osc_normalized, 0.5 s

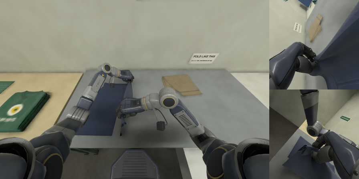R 296 60 1063, 0 41 -91, -1 91 41, 0, tips 15 43 122, 21 58 125, 4 57 124, -12 53 122, -27 54 109. L 635 48 972, 36 -12 -93, -10 98 -17, 0, tips 16 -44 122, 21 -59 125, 4 -59 125, -13 -55 122, -27 -57 109. Base. Head 0 50. Camera 112 0 1493, 64 0 -77, 0 -100 0

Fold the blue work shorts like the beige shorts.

[0.000, 0.086, 0.026, 0.016, 0.003, 0.002, 1.00, 0.000, 0.000, 0.000, 0.000, 0.000, 0.000, 0.000, 0.000, 0.000, 0.000, 0.000, 0.000, 0.000, 0.000, 0.000, 0.000, 0.032, 0.013, 0.000, 0.000, 0.000, 1.00, 0.000, 0.000, 0.000, 0.000, 0.000, 0.000, 0.000, 0.000, 0.000, 0.000, 0.000, 0.000, 0.000, 0.000, 0.000, 0.000, 0.000, 0.000, 0.000, 0.000]
